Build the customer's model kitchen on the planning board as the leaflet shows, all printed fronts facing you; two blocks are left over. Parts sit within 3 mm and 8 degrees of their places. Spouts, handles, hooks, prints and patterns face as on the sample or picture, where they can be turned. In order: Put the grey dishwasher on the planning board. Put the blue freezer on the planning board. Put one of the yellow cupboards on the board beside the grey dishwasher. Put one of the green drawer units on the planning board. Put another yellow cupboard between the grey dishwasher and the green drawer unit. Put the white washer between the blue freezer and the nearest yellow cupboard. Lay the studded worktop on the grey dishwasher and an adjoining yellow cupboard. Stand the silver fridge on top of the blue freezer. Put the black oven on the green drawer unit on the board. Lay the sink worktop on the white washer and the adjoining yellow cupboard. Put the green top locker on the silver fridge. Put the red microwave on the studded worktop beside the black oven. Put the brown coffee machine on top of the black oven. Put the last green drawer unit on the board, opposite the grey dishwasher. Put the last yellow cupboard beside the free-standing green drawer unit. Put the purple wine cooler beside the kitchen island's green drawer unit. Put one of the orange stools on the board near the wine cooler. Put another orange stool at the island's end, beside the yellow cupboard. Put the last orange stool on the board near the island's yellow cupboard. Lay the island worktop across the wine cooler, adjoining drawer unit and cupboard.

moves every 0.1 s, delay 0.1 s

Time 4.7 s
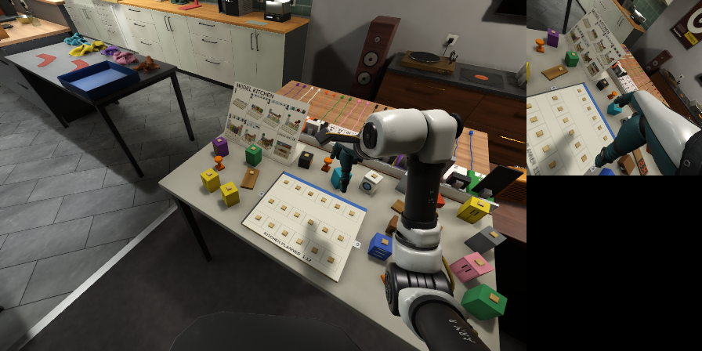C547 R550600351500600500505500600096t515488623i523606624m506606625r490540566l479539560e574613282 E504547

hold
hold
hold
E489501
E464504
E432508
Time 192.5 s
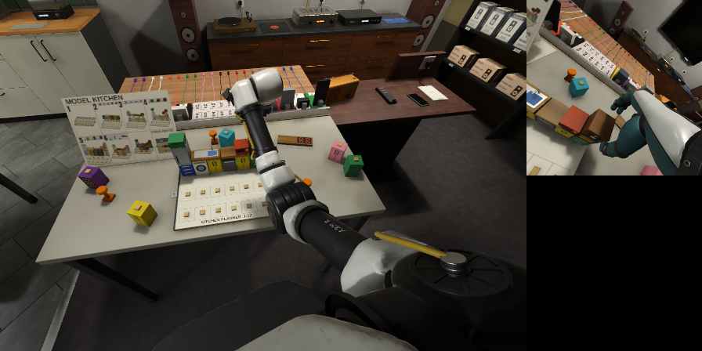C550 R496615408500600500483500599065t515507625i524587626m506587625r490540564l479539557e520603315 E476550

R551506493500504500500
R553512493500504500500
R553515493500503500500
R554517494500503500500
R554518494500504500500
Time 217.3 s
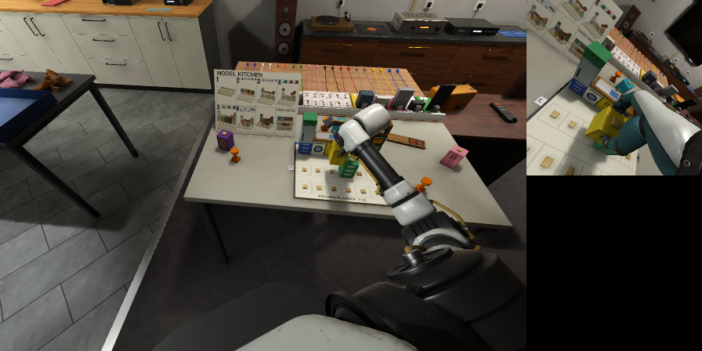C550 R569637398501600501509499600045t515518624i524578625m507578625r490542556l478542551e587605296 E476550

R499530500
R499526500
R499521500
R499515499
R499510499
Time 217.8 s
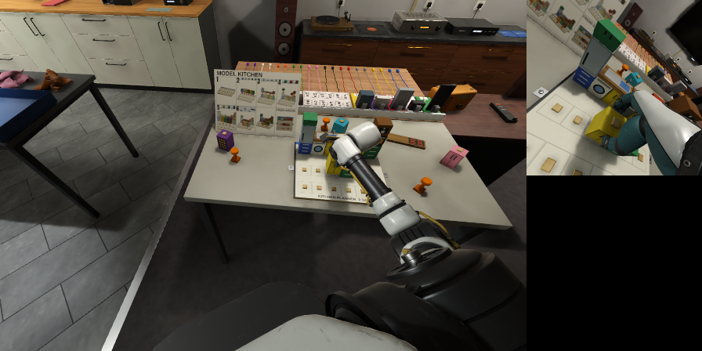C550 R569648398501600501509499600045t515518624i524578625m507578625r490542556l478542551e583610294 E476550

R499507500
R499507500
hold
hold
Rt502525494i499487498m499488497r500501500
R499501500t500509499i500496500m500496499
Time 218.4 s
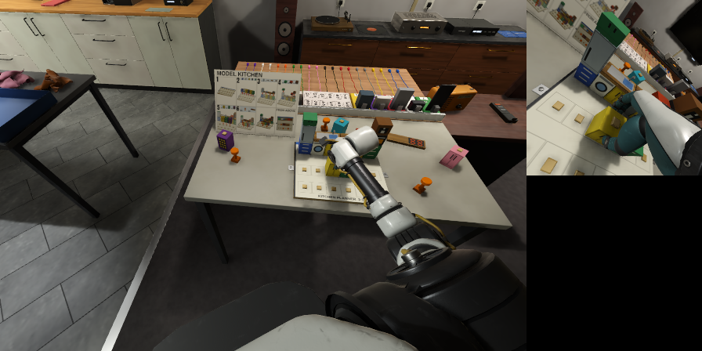C550 R569651398501600502509498600045t515518624i524578625m507578625r490542556l478542551e582611294 E476550

Rt500499500i500501500m500501500r500499500
R499499500t500497500i500503500m500503500r500499500
R499494500t500496500i500505500m500505500
R499487500t500490500i500509500m500509500r500500503l500499504
R495479500499501500500t500493500i500505500m500505500r500499504l500499503
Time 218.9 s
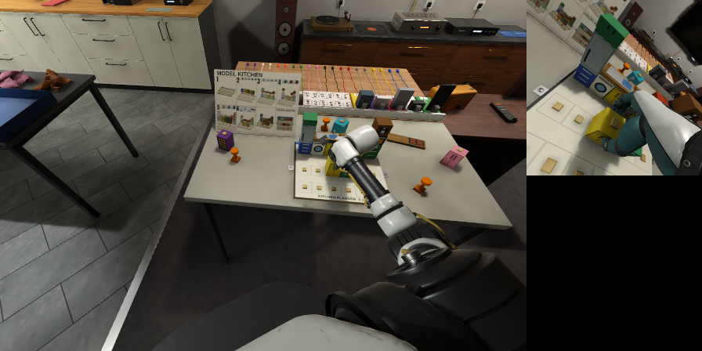C550 R569649398501600502509498600054t515513624i524582626m507582625r490542556l478542551e582611294 E476550

R489475500499503500500r500499507l501498506
R477480502500507500500l500500503
R465489503500511500500r500500504l500501503
R453498504500514500500r500500502l500500502
R444501505500516500500t500501500r500500502
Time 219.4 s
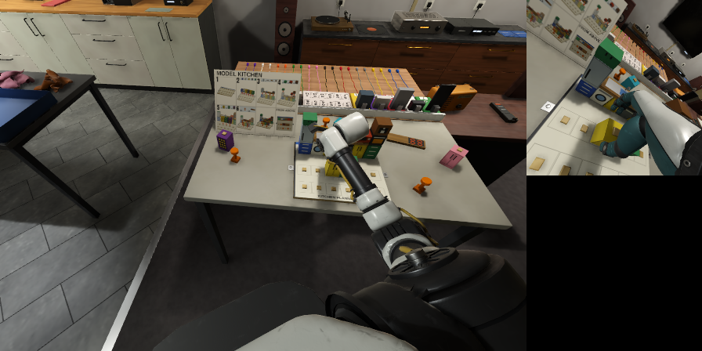C550 R556640399500600501523499597064t515507624i524586626m507586625r490540564l478541557e568615299 E476550

R440504505499518500500
R440503505499518500500l501500501
R442503505500518500500l501500501
R443503504500518500500
R447503503500516500500l500499501
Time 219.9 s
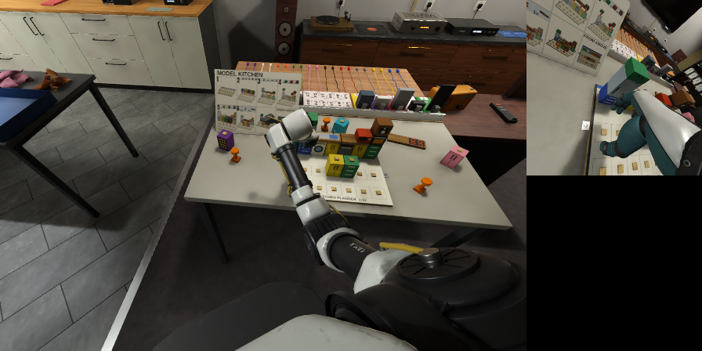C550 R530641401500600500549500587063t515508624i524586626m507586625r490540566l479540559e538618303 E476550

R454501503500514499500
R468501502500510499500
R481501500500506500500
R491501499
R497500499
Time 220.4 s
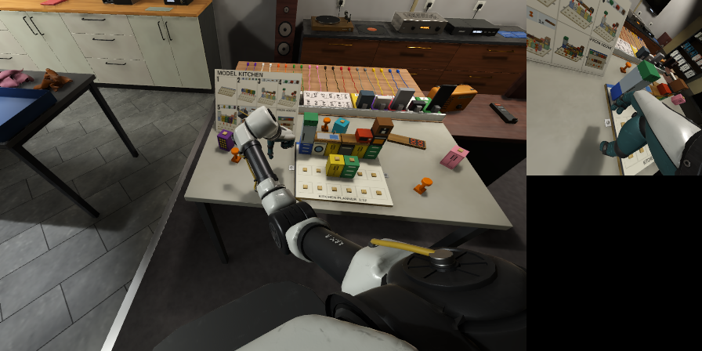C550 R512642402500600500565500576063t515508624i524586626m507586625r490540566l478539560e518611307 E476550

hold
hold
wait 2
R500501498
hold
R500501499
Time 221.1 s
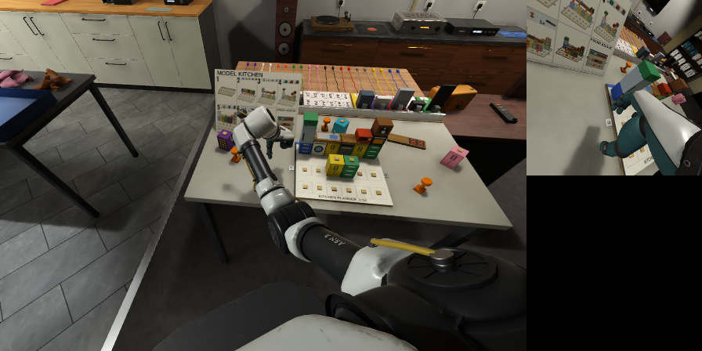C550 R512642402500600500565500576063t515508624i524586626m507586625r490540566l478539560e517611307 E476550

hold
R500500499
hold
B502499502
B508498508
B517496516
B527494525
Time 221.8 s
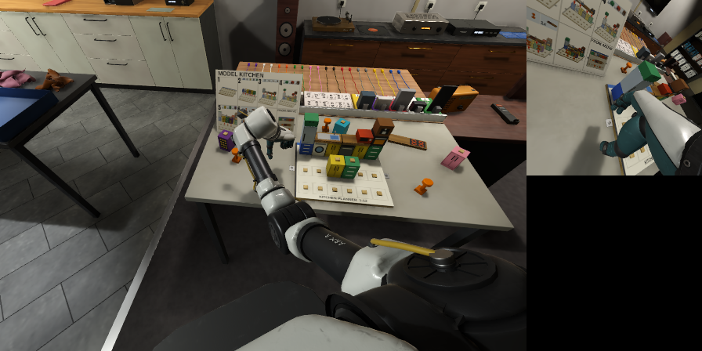C550 R512642402500600500565500576063t515508624i524586626m507586625r490540566l478539560e516611309 E476550

B534492531
B540490536
B543490539
B544490541
B541491539
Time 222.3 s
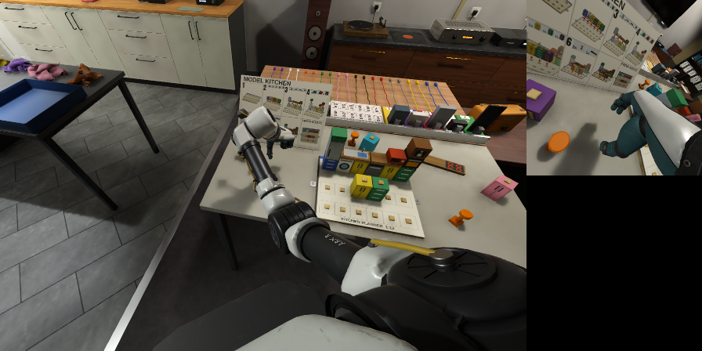C550 R512642402500600500565500576063t515508624i524586626m507586625r490540566l478539560e516611309 E476550

B537491535
B532493530
B525494523
B516496515
hold
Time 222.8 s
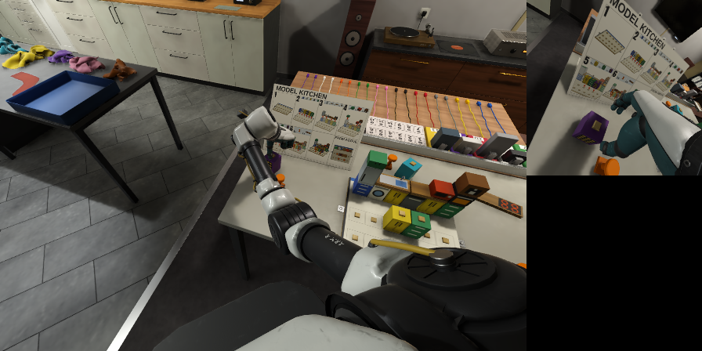C550 R513642401500600499565500576063t515508624i524586626m507586625r490540566l478539560e518611305 E476550

hold
hold
hold
hold
hold
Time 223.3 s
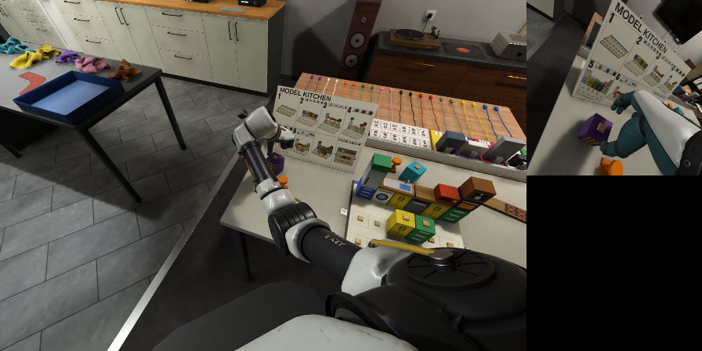C550 R512642402500600500565500576063t515508624i524586626m507586625r490540566l478539560e517611307 E476550

hold
hold
hold
hold
hold
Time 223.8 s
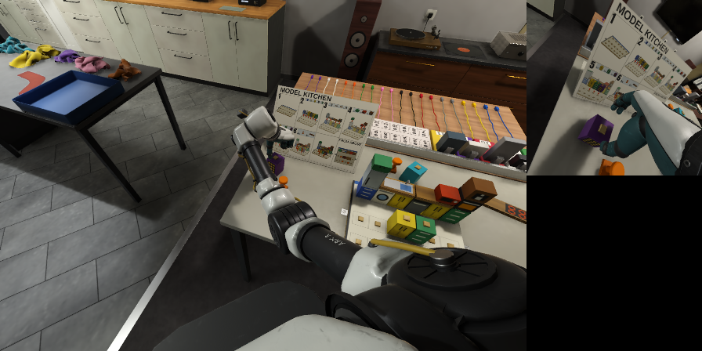C550 R513642402500600500565500576063t515508624i524586626m507586625r490540566l478539560e518611307 E476550

R498503498
R496506497500499500500
R496509497
R497510498
R498516498
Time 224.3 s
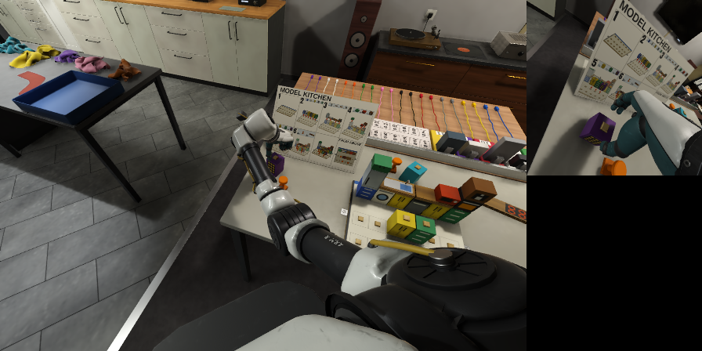C550 R512645401500600500564500577063t515508624i524586626m507586625r490540566l478539560e517612306 E476550

R499522498501500500500
R500524499
R500522499t500504500i500495500m500495500
R499514499t500508500i499496500m500496500l501500499
R499507499t500503500i500497500l501500500
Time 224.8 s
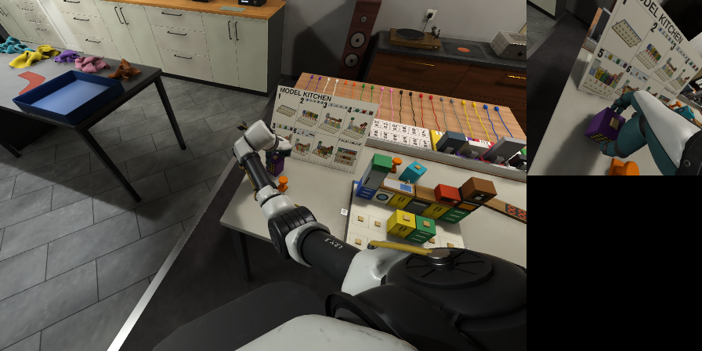C550 R511655401500600500564500577059t515510624i524584626m507584625r490540566l478539560e518613304 E476550

R499502499t500510499i500495499m500495499r500500499l500500499
Rt500499500i500499500m500499500r500500501l500500501
hold
Rt500504500i500497500m500498500r500500501
Rt501519497i499490499m500491498r500500497l500501498
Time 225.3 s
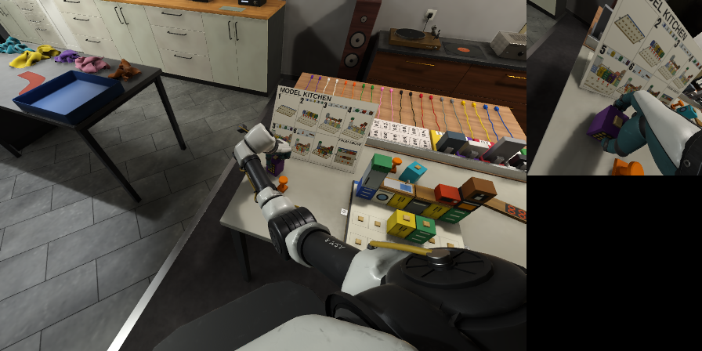C550 R511656401500600500564500577052t515514624i524581625m507581625r490540567l479539560e518613304 E476550

Rt502531493i499485498m499485497l501500497
Rt503532491i499484497m499485496r500500497l501500497
Rt503532491i499482497m499483496r500500497l501501497
Rr500500497l501500497
Rr500500497l500500498
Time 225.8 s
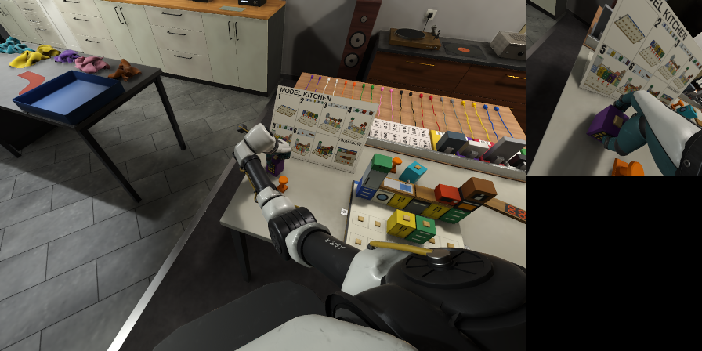C550 R511656401500600500564500577045t515518624i524578625m506578625r490540562l479540556e518613304 E476550

Rr500500497l500500498
hold
Rr500501497l500501498
hold
hold
R499499499r500501499l500501498
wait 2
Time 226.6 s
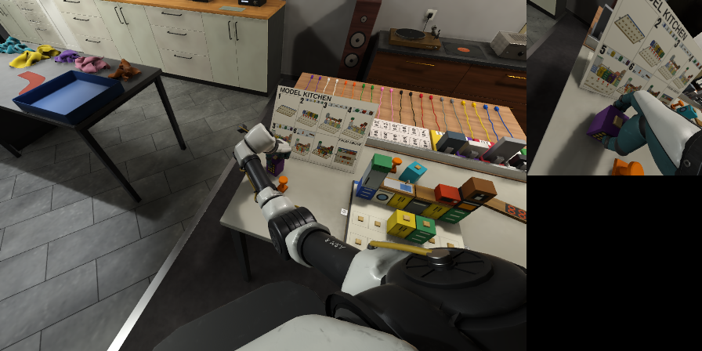C550 R511656401500600500564500577045t515518624i524578625m506578625r490541557l478541552e518613304 E476550

R499494498500499500500r499501499
R499487497500498500500
R498474493500494500500
R496464489500490500500
R494456484500484500500
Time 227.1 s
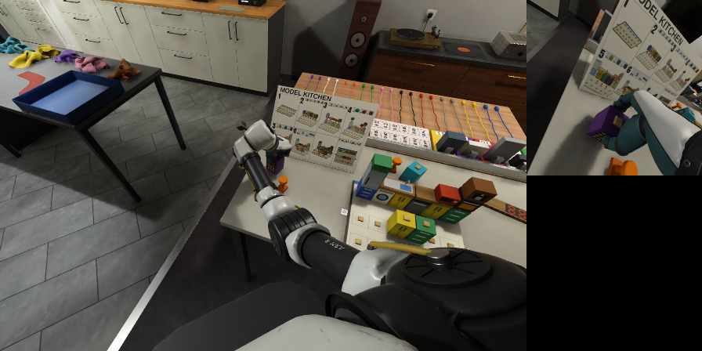C550 R511648399500600500560500580045t515518624i524578625m506578625r490542556l478541551e518614302 E476550

R493454480500479500500
R493452480500478500500
R493452482500481500500
R495454487500487500500
R497460492500492499500
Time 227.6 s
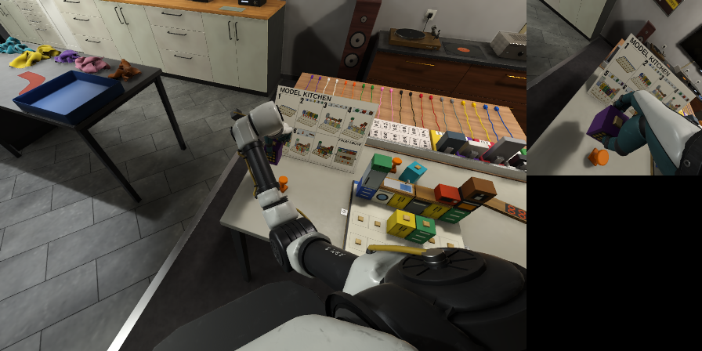C550 R508625391500600501531500595045t515518624i524578625m506578625r490542556l478541551e518616300 E476550

R498470496
R499481498
R499491499
R500497499
hold
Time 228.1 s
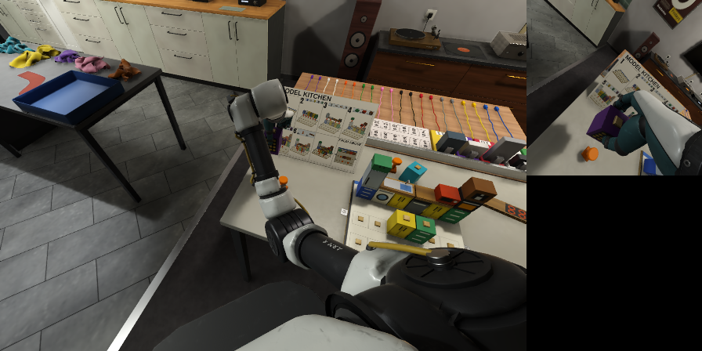C550 R507614390500600500526499597045t515518624i524578625m506578625r490542556l478541551e516613303 E476550

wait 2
B500500499
B496498493
Rt502533491r500501500 B489494480
B480490465
R503499496500499501500 B473487451
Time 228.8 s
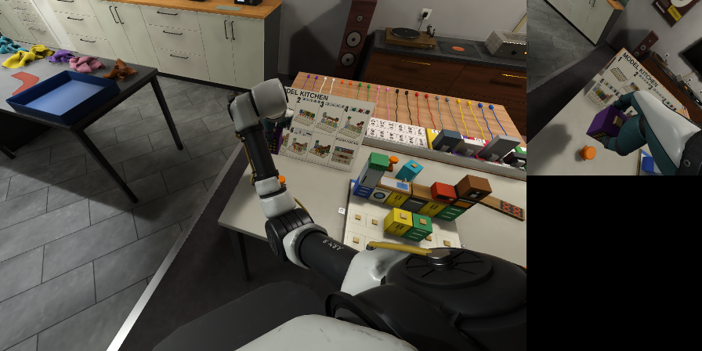C550 R508614389501600500526500597045t515518624i524578625m506578625r490542556l478541551e518613302 E476550

B466485440
B462483432
B459482428
B457482424
B459483427
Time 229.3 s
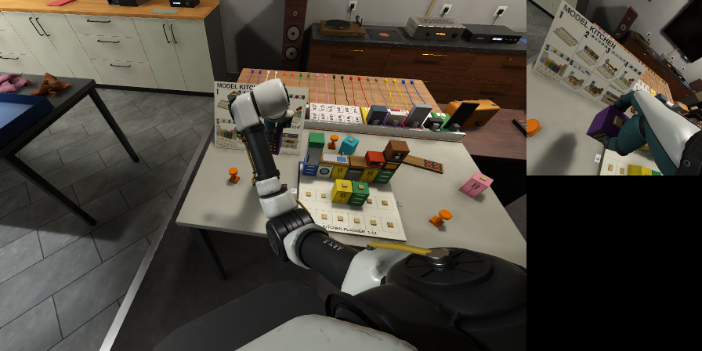C550 R508614389500600500525500597045t515518624i524578625m506578625r490543556l478541551e517613303 E476550

B462483431
B466484438
R498500500 B471487449
B479491462
B487494476
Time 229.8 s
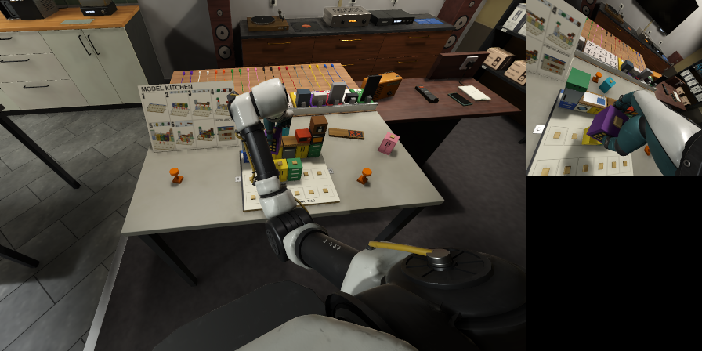C550 R507613390499600500525500597045t515518624i524578625m506578625r490543556l478541551e515613304 E476550

hold
hold
hold
hold
hold
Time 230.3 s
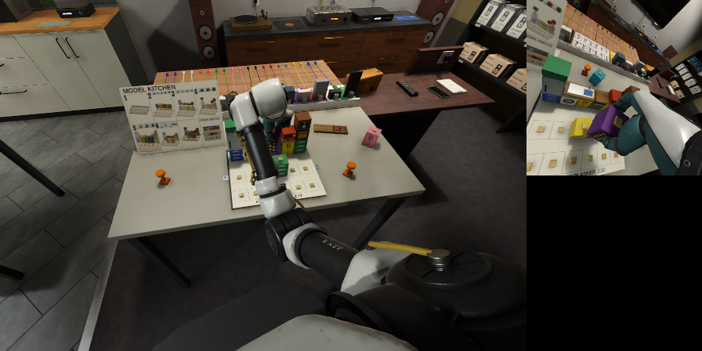C550 R507614390500600500525500597045t515518624i524578625m506578625r490543556l478541551e516613303 E476550

hold
hold
hold
hold
hold
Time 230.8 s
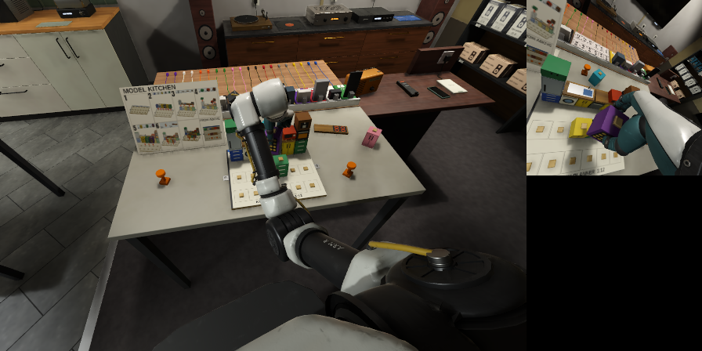C550 R507614390500600500525500597045t515518624i524578625m506578625r490543556l478541551e516613304 E476550

R500500499
R504500500500497500500
R510500502500494500500
R520501506500489500500
R529504510501484500500
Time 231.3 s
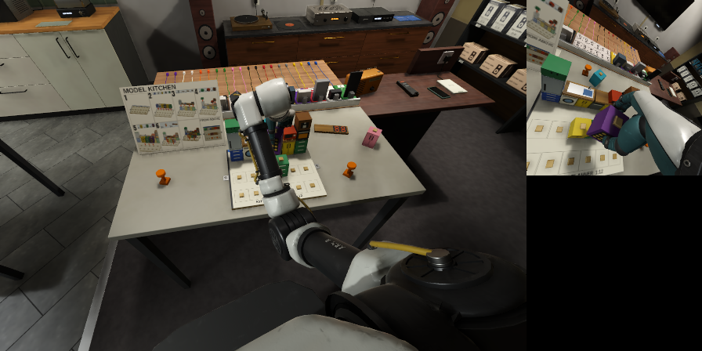C550 R509614390500600500521500598045t515518624i524578625m506578625r490543556l478541551e519613304 E476550

R535511512501480500500
R536520512500480500500
R532530511500482500500
R525536508500485500500
R515531504501491500500
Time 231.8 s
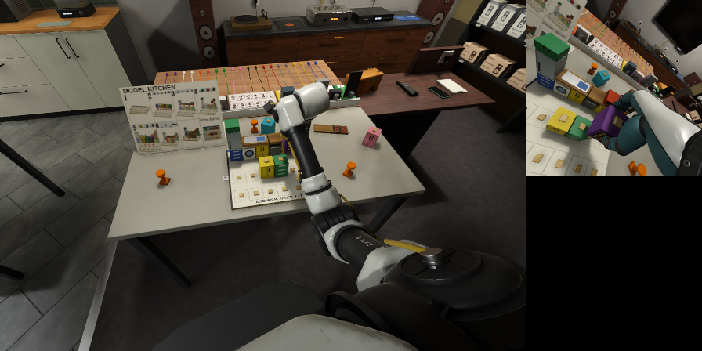C550 R526623398500600500487500599045t515518624i524578625m506578625r490543556l478541551e549615306 E476550

R506520502501496500500
R501510500
Rt504533490i498483497m500484496
hold
hold
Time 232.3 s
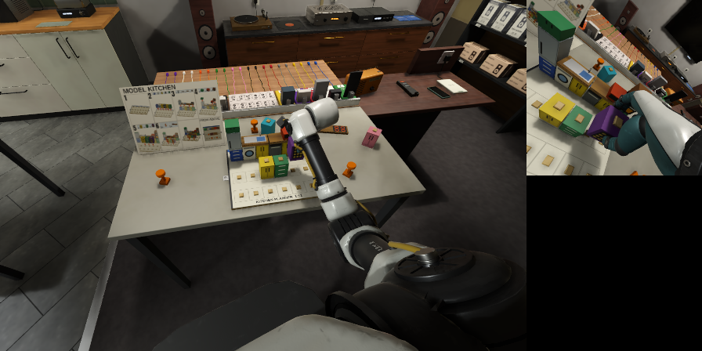C550 R529631399500600500482500598045t515518624i524578625m506578625r490543556l478541551e552616304 E476550

R499502500
R499506500
R499518500
R499529499
R499534498
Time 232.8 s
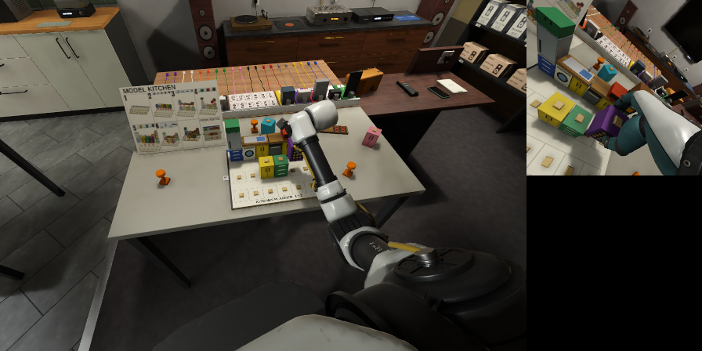C550 R530634399500600501482500598045t516518624i523578625m507578625r490543556l478541551e552617303 E476550

R499532499500501500500
R499528499
R499524499
R499517499
R499510499
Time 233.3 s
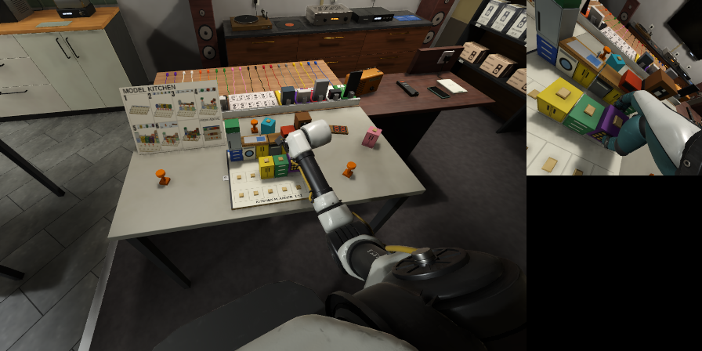C550 R529650399500600500483500598045t516518624i523578625m507578625r490543556l478541551e551620299 E476550

R500506499
R500506499
hold
hold
Rt501525494i499486498m500488497
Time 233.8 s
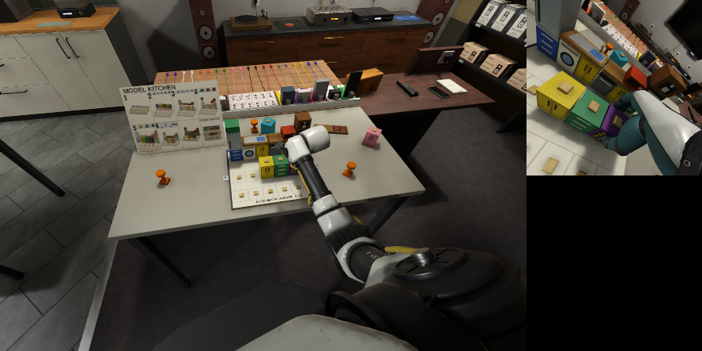C550 R529653399500600500483500598045t516518624i523578625m507578625r490543556l478541551e550620298 E476550

R499501500t500509499i500495500m500496499
R499500500t500499500i500501500m500501500
R499498500t500497500i500503500m500503500
R500493499t500496500i500505500m500505500
R500486499t500490500i500509500m500509500r500498503l500499504
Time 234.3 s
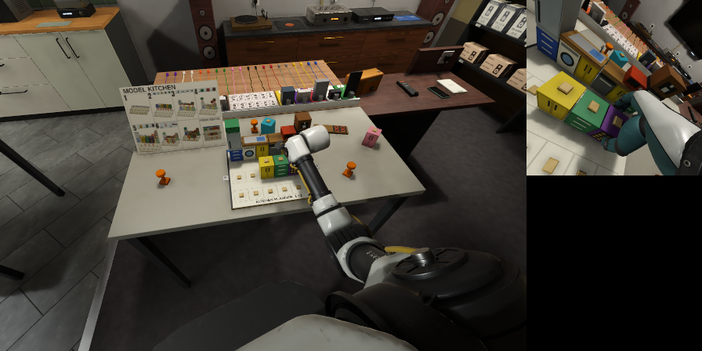C550 R529652399500600500483500598051t515515625i524581626m507581625r490543556l478541551e550620298 E476550

R502476499500501500500t500493500i500505500m500504500r500499503l500499503
R506470499500503500500t500504500i500496500m499495500r500498509l501498508
R518475499500508500500t500505500i500491500m499495500
R530487498500513500500t500505500i500496500m500495500
R543498497500518500500t499500500m500499500
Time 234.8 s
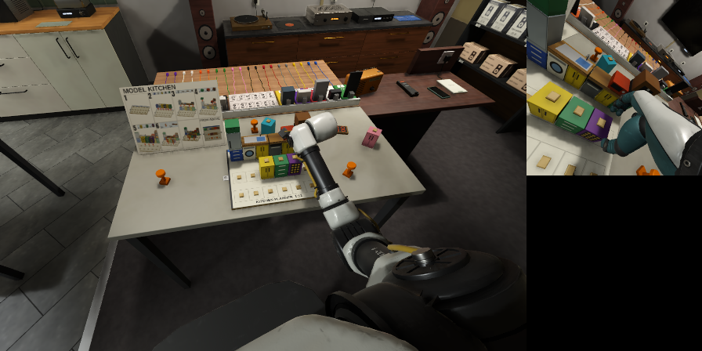C550 R537640399500600500493500600052t515513625i524580626m506581625r490541565l479539559e557618300 E476550

R552503497500522500500t500507499i500497499m500496499
R558506497500525500500t500503500i500497500m500497500
R559507497500526500500t501508499i500495500m500495499r500500499l500500499
R558508497500526500500t500499500i500500501m500500501r500499500l501500500
R557508497500525499500m500500501
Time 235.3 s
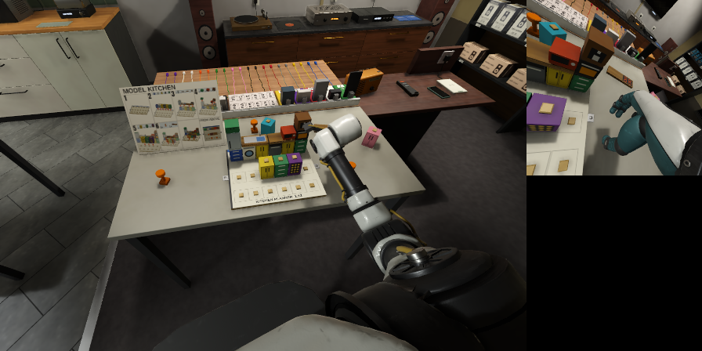C550 R565643398499600500535500594042t516520624i524576626m506576625r490540565l479539559e573613298 E476550

R552508498500523499500i500501500r500500501l500500501
R545508498500520500500
R531506498500514500500m500500499
R520504499500509499500
R508502499500505499500
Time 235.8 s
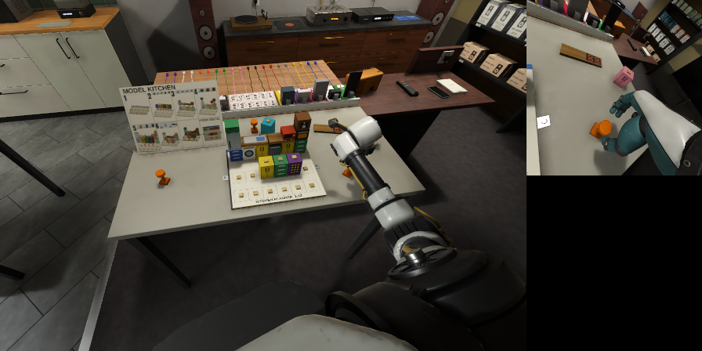C550 R585646398500600500561500579046t515517624i524577626m506577625r490540566l478539560e580609298 E476550

hold
R499501500
hold
hold
R499507500500499500500
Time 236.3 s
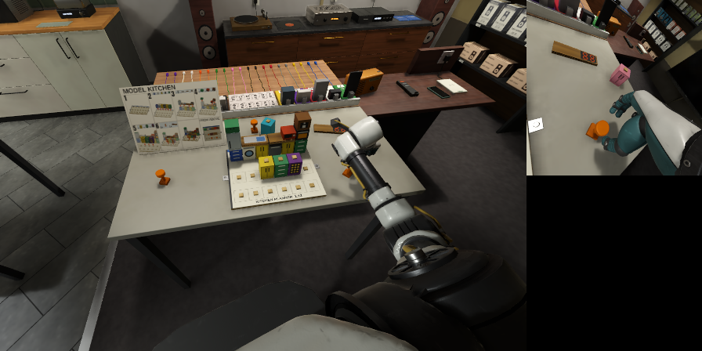C550 R586646398500600500563500578046t515516624i524577626m506577625r490540566l478539560e580609298 E476550

R498514500
R498523500
R499525500t500504500i500496500m500496500
R499520500t500505500i500497500m500498500r500500499l501500499
R499510500t500503500i500497500m500497500r501500500l501500500
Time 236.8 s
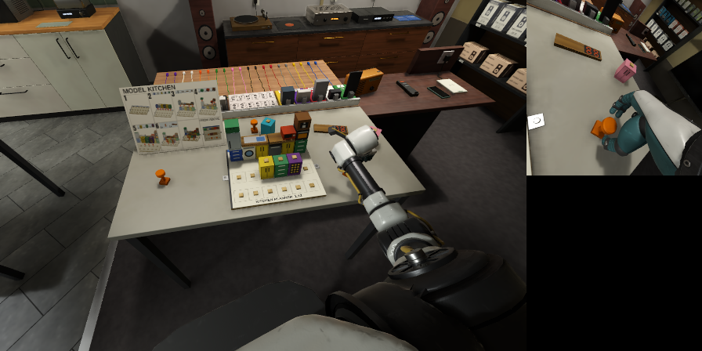C550 R586655398500600500562500578043t515518624i524576626m506576625r490540566l478539560e577611297 E476550

Rt500505500i500497500m500498500r500500499l500500499
Rt500499500i500499500m500501500r500500501l500500501
Rt500499500m500499500l500500501
Rt500504500i500494500m500496500l501500500
Rt500504500i500494500
Rt500504500i500494500m500496500r500500499
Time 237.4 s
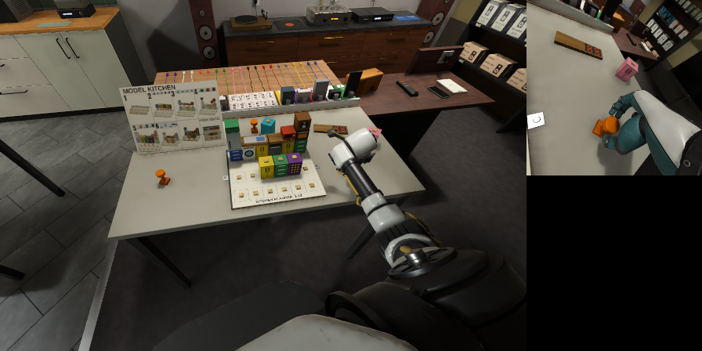C550 R586656398500600500562500578034t515522624i524570626m506572625r490540567l479539560e576612297 E476550

Rt500499500i500498500m500496500
Rm500496500
Rm500496500
Rt500505499i500497499m500500499
Rt500511498i499494499m500498499r500500498l500500499
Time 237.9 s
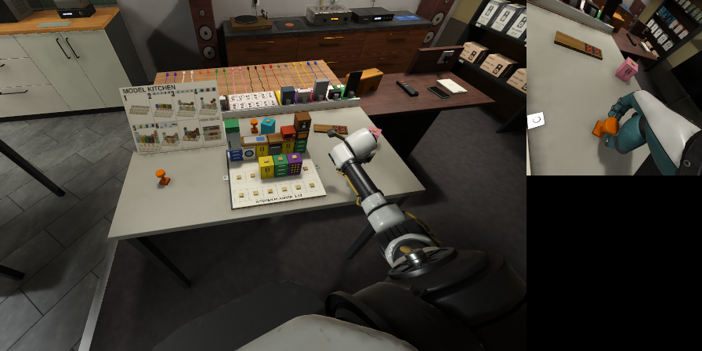C550 R586656398500600500562500578031t515521625i524567626m506567625r490540566l479539559e576612297 E476550

Rt501517496i499492498m500495498r500500497l500500497
Rt501514497r500500497
Rt501510498i499494498m500495499r500500497l501500497
Rr500500497
Rr500500497l501501498
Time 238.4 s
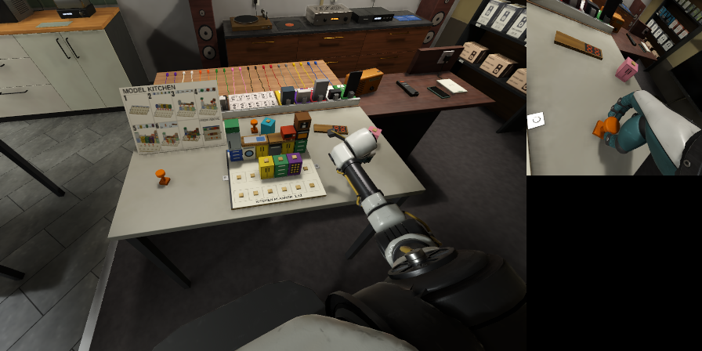C550 R586656398500600500562500578028t515524624i524566626m506568625r490540563l479539556e576612297 E476550

Rr500500497l500500498
hold
Rr500501497l500500498
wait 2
R499501500r499501499l500501499
hold
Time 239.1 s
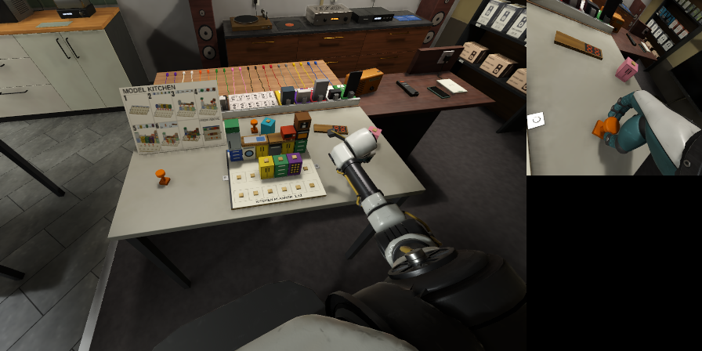C550 R586656398500600500562500578028t515524624i524566625m506568625r490541557l479540552e576612297 E476550

hold
R498495499t502510498r500501499l500501499
R495488498500498500500
R487477496500494500500
R478472492500490500500
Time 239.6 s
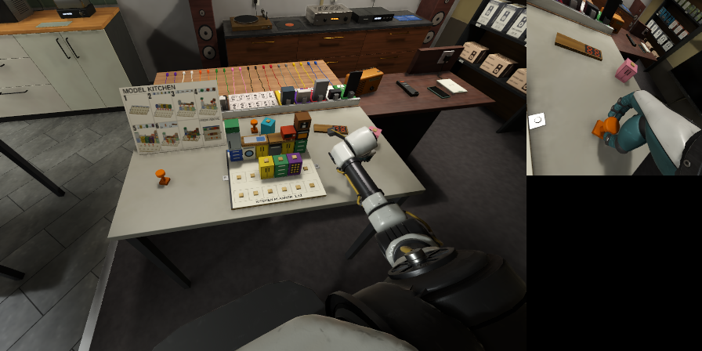C550 R585653397500600500561500579028t516524624i524566625m506567625r490542556l478541551e578611296 E476550

R466475487500485500500
R456485484500481500500t500512498i499493499m500495498r500501500
R449494482500478500500t500514497i499492498m500494498
R447499481500477500500t501515496m500493497
R446501481500476500500
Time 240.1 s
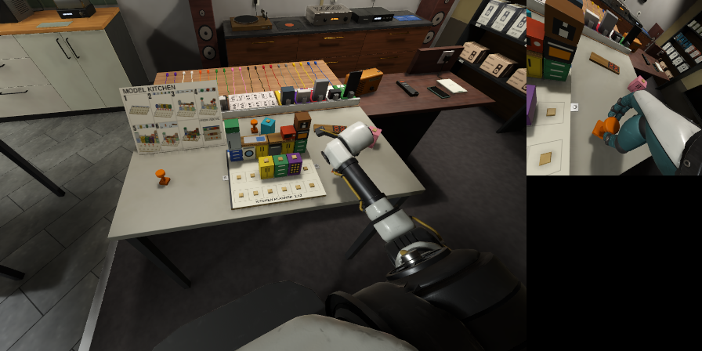C550 R565644390500600501534499594027t515524624i524566626m506567625r490543556l478541551e579615290 E476550

R447501481500476500500
R448501481499476500500
R450502482499478500500t501513497i499493498m500495498
R458507486500482500500t501510498i499495499m500496499
R468512489500486500500
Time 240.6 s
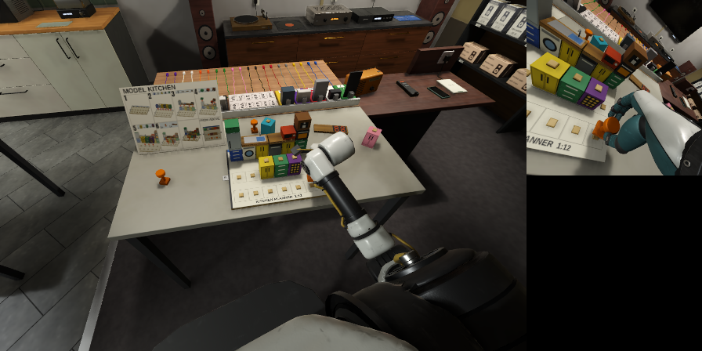C550 R542644381501600501497500600027t515524624i524566625m506567625r490543556l478541551e570622285 E476550

R481515493500491501500
R491513497500496501500
R496509499i499494498
hold
R499500500
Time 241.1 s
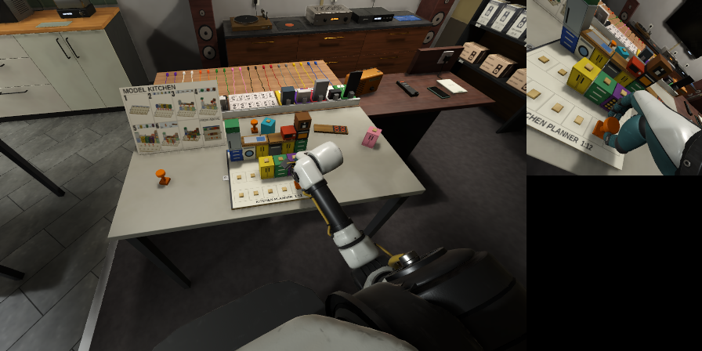C550 R533650378500600501483499599028t515524624i524566625m507567625r490543556l478541551e563625281 E476550

hold
hold
R500503499500499499500
R500506499
R499508499500499499500
